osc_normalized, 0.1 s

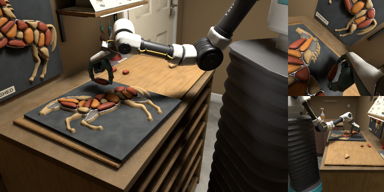R 520 -381 75, 0 0 -100, 81 -59 0, 45, tips 15 6 124, 15 87 125, 6 44 64, -10 41 58, -22 41 53. Base. Camera 526 513 471, -17 -86 -47, -98 20 -1

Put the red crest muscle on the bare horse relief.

[0.035, 0.016, 0.023, -0.006, -0.001, 0.037, 0.38, 0.000, 0.000, 0.000, 0.000, 0.000, 0.000, 0.000, 0.000, 0.000, 0.000, 0.000, 0.000, 0.000, 0.000, 0.000, 0.000, 0.000, 0.000]
